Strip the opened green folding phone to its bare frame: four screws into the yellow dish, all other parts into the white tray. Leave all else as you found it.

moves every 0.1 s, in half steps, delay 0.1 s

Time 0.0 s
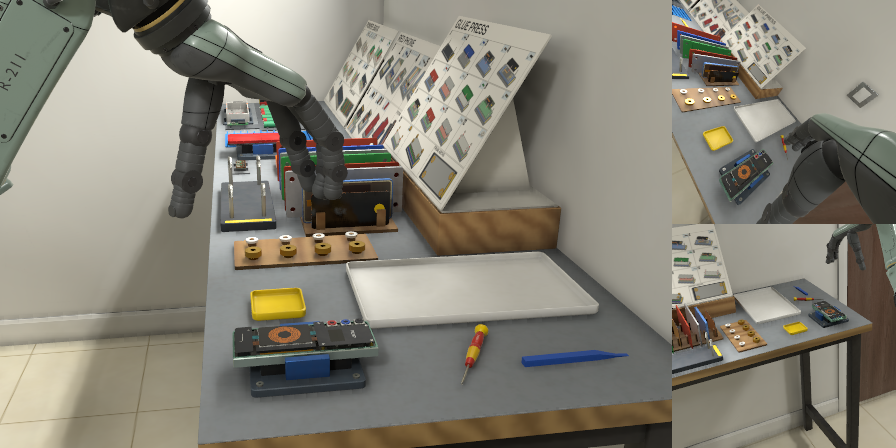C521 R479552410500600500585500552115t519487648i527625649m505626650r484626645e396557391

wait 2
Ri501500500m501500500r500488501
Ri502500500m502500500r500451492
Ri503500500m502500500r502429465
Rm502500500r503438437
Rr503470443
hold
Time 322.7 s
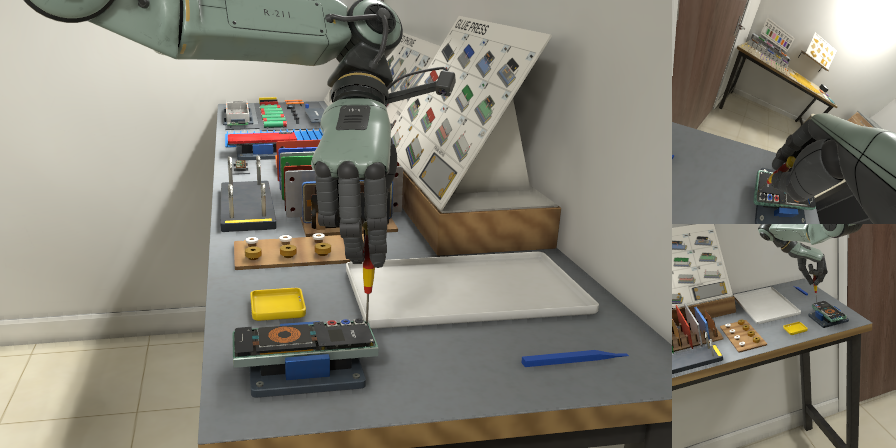C521 R508575429503599488479489403001t521545649i531566651m508563650r487550571e432503432

hold
hold
R498504500500482500500
R496504500500466500500
R494502498500456500500
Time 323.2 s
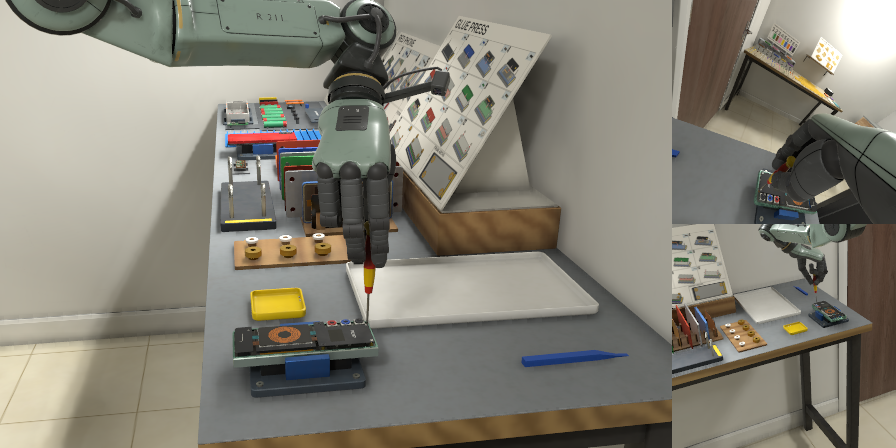C521 R508575429504599488488489401001t522545648i531567651m508563649r486551570e430505432

R494504498500450500500
R494504498500446500500
R496504498500446500500
R496504496500438500500
R494504496500428500500
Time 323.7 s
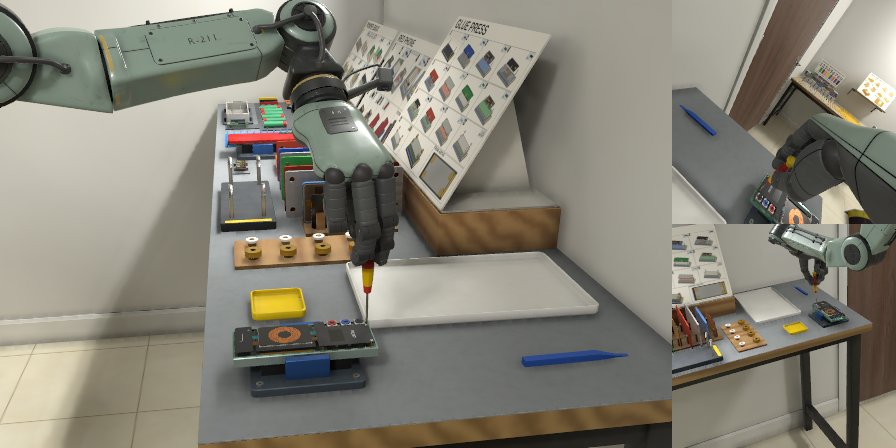C521 R507575429508599492535489407001t522545648i531567651m508563649r486551570e412522424

R492504494500422498500
R494504494500426498500
R496502494500434500500
R498504494500438500500
R498504496502440498500
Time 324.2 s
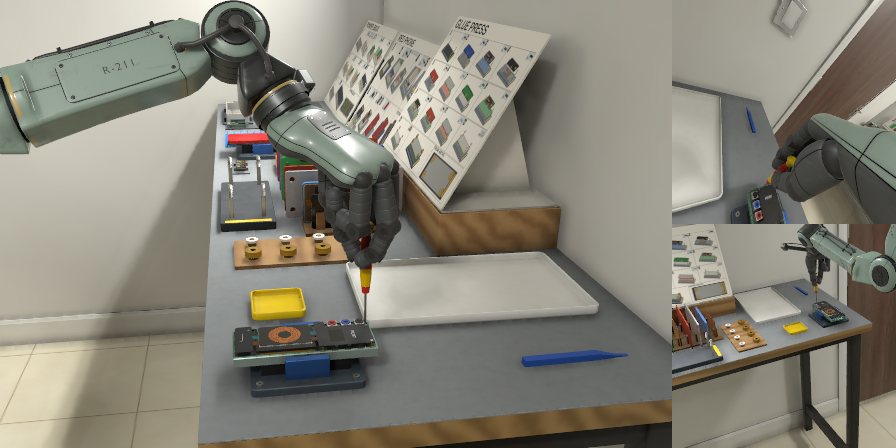C521 R506575428511599498586489449001t522545648i531567651m508563649r486551570e393533412

R498504496502442498500
R498504494500444500500
R498504494500446500500
R500504494502446500500
R502504494502446500500
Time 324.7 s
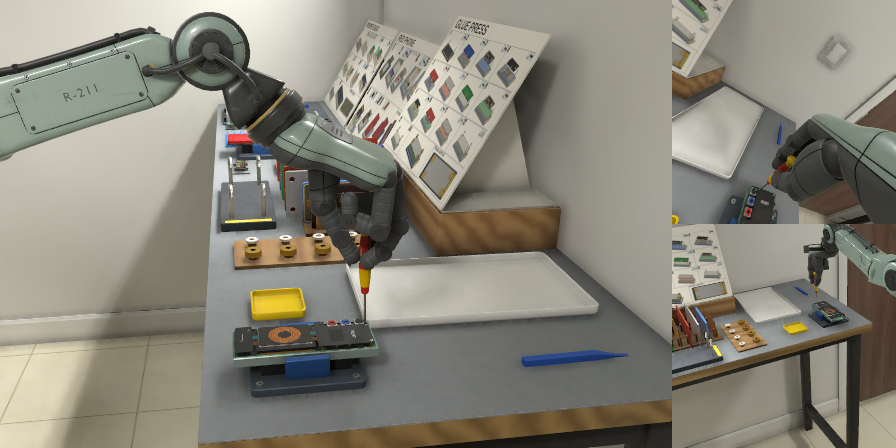C521 R506575427511599504599489500001t522545648i531567651m508562649r486551570e387536405

R502504494502448500500
R500504496502448500500
R500504496500446500500
R502504496500442500500
R504504496502438500500
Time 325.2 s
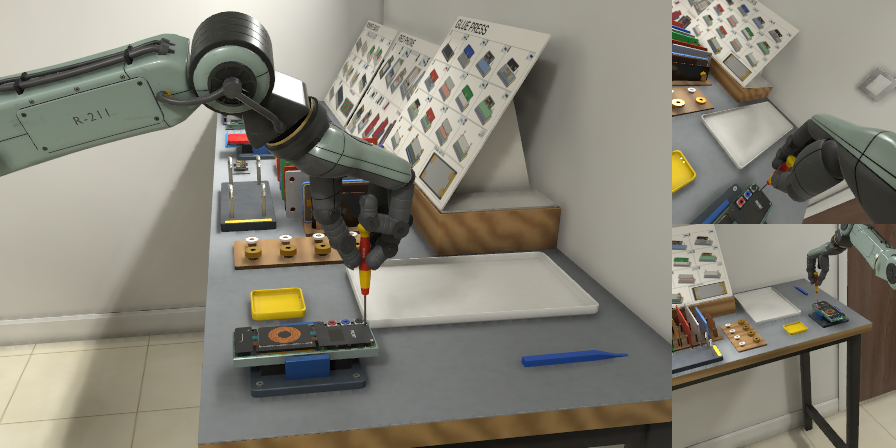C521 R506576426507599509587489549001t522545648i531567651m508563649r486551570e392534401

R504500496502438502500
R504500496500436502500
R506500496500432500500
R506502498500430500500t500505499r500500499
R506500498500438502500
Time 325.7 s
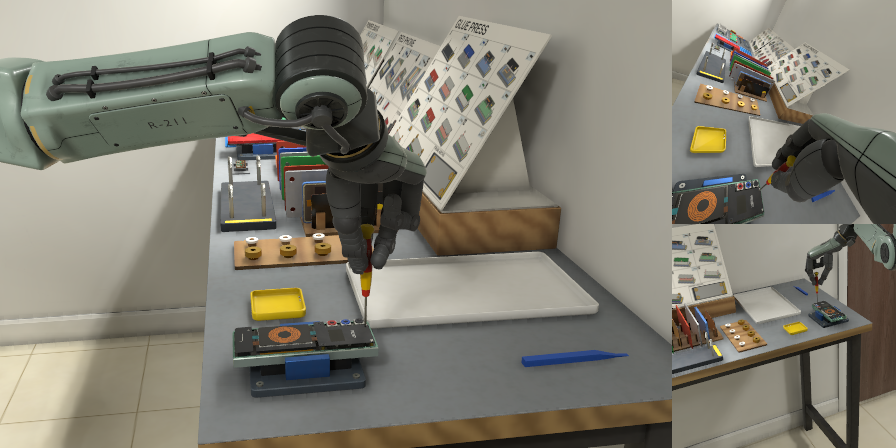C521 R507576425501599512543489590001t522545648i531567651m508563649r486551570e411526396

R504500500502448502500
R502500500502454502500
R502500500500456500500
R504500502500456500500
R504500502500464500500
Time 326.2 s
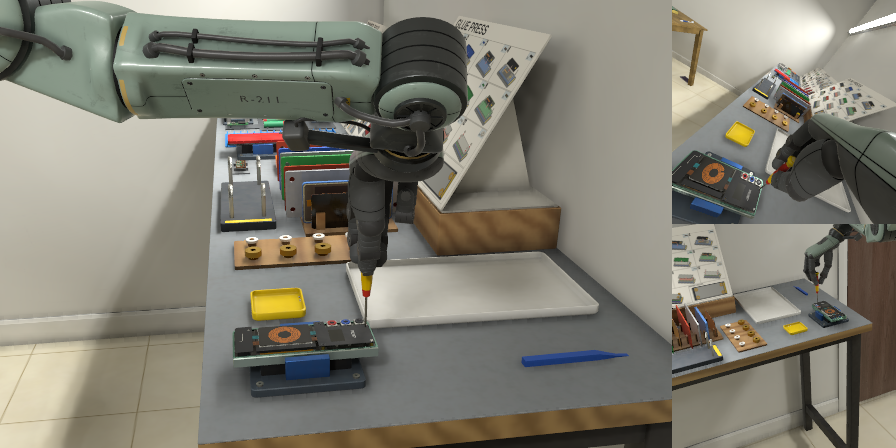C521 R508576425495599511496489599001t522545649i531567651m508563649r486551569e431511395

R502500500498474500500
R502500500498478500500
R502500502500478502500t500503499i499495498r500500501
R500500502500482500500r500500502
Rt500504499
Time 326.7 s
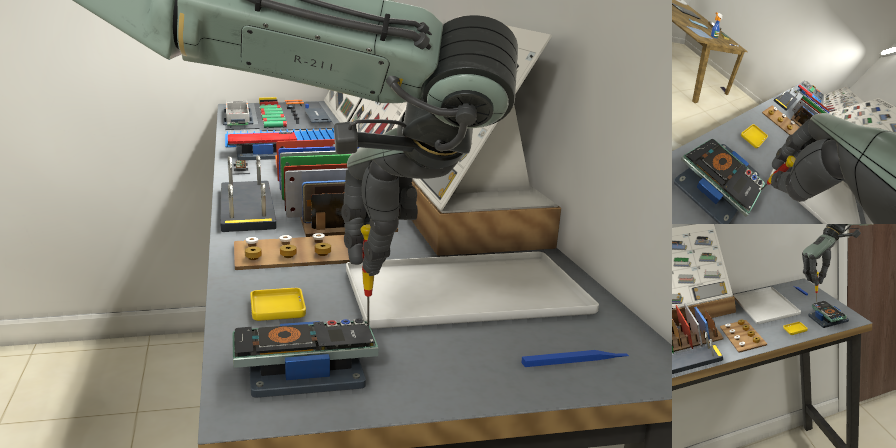C521 R509575426492599509472489595001t521544649i531566651m508563649r486551569e445494396

R500498500500500500500r500499502
R500492498500510502500
R498488498500518500500
R496492500500526500500i498494498
R496496500500532500500t501505499
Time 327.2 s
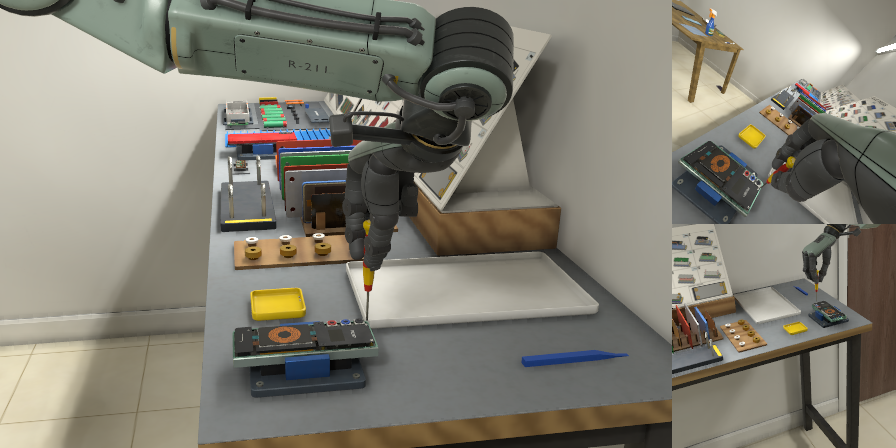C521 R509574425493599510479489597001t521544649i532566650m508563650r487550572e442499396

R498496500500534500500t501506498r500501499
R496498500500534500500
R496498500500534500500r500501498
R496498500500538500500
R496496500500548500500
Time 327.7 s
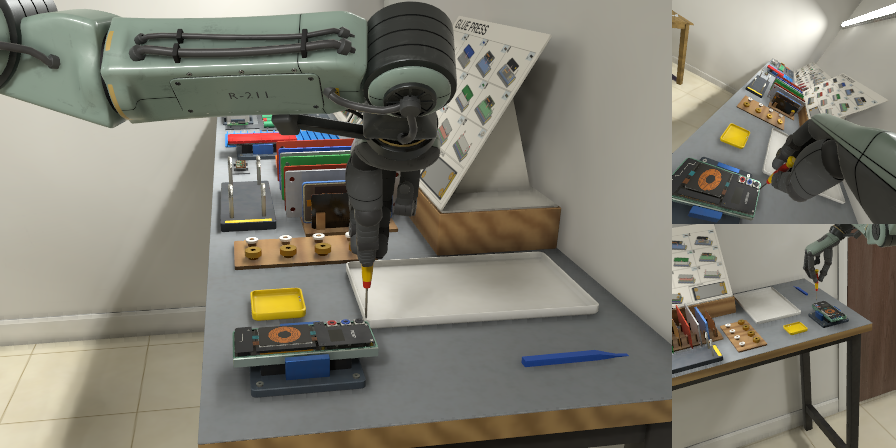C521 R508573425496599511511489599001t521545648i531567651m508563650r486551570e428514395

R496496500500556500500
R494496502500558498500
R494498502500560498500
R494500502500562498500
R496500504500564498500
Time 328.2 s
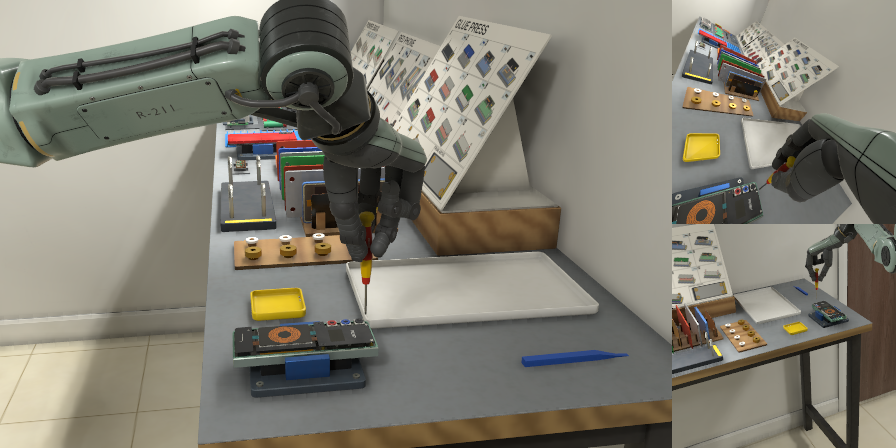C521 R507572425502599512561489578001t521545648i531567651m508563650r486551570e408527397

R496502504500566500500
R496502504500562500500
R498500504498556498500
R500500504498556498500
R498502506498556500500
